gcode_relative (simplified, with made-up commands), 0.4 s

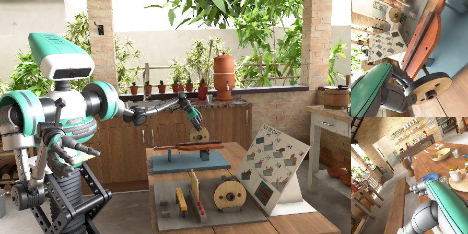R 523 -327 351, 91 23 -34, 27 -96 8, 96, tips 15 -12 123, 21 106 124, 4 106 125, -13 107 122, -28 104 102. L 268 767 171, 39 34 -86, -64 76 2, 9, tips 15 -33 124, 23 -57 126, 6 -57 125, -11 -43 55, -22 -42 51. Base. Camera 1150 -837 603, -54 82 -19, 84 54 -4

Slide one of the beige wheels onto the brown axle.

T2 G91 G1 X1.2 Y0.6 Z-21.4 A0.0 B0.0 C0.0 S0.0
